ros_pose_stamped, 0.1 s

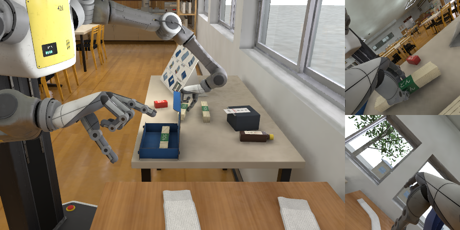R 579 -398 302, 75 14 -64, 58 31 75, 74, tips 9 -10 133, 16 112 134, 7 47 80, -11 44 71. L 481 454 36, -29 -3 -96, 95 10 -29, 27, tips 15 -28 134, 26 -71 135, 7 -71 135, -11 -44 64. Base. Camera 810 -899 573, -25 89 -39, 96 28 0
right_pose: {position: {x: 0.5787, y: -0.3983, z: 0.3023}, orientation: {x: 0.507, y: 0.751, z: 0.296, w: 0.303}}
right_gripper: {position: 0.0739}
right_thumb: {thumb_x: 0.0087, thumb_y: -0.0104, thumb_z: 0.1326}
right_index: {index_x: 0.0163, index_y: 0.1123, index_z: 0.1339}
right_middle: {middle_x: 0.0066, middle_y: 0.0470, middle_z: 0.0800}
right_ring: {ring_x: -0.0108, ring_y: 0.0438, ring_z: 0.0712}
left_pose: {position: {x: 0.4811, y: 0.4539, z: 0.0358}, orientation: {x: -0.661, y: -0.736, z: 0.111, w: 0.099}}
left_gripper: {position: 0.0270}
left_thumb: {thumb_x: 0.0148, thumb_y: -0.0278, thumb_z: 0.1339}
left_index: {index_x: 0.0259, index_y: -0.0707, index_z: 0.1351}
left_middle: {middle_x: 0.0069, middle_y: -0.0713, middle_z: 0.1345}
left_ring: {ring_x: -0.0108, ring_y: -0.0440, ring_z: 0.0644}
base: {forward: 0.0000, left: 0.0000, turn_left: 0.000}

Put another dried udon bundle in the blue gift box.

right_pose: {position: {x: 0.5782, y: -0.3986, z: 0.3024}, orientation: {x: 0.507, y: 0.751, z: 0.297, w: 0.303}}
right_gripper: {position: 0.0734}
right_thumb: {thumb_x: 0.0085, thumb_y: -0.0106, thumb_z: 0.1334}
right_index: {index_x: 0.0163, index_y: 0.1116, index_z: 0.1347}
right_middle: {middle_x: 0.0066, middle_y: 0.0470, middle_z: 0.0796}
right_ring: {ring_x: -0.0108, ring_y: 0.0439, ring_z: 0.0704}
left_pose: {position: {x: 0.4811, y: 0.4548, z: 0.0599}, orientation: {x: -0.661, y: -0.736, z: 0.111, w: 0.099}}
left_gripper: {position: 0.0125}
left_thumb: {thumb_x: 0.0165, thumb_y: -0.0491, thumb_z: 0.1274}
left_index: {index_x: 0.0244, index_y: -0.0599, index_z: 0.1321}
left_middle: {middle_x: 0.0061, middle_y: -0.0632, middle_z: 0.1317}
left_ring: {ring_x: -0.0108, ring_y: -0.0450, ring_z: 0.0614}
base: {forward: 0.0001, left: 0.0000, turn_left: 0.000}
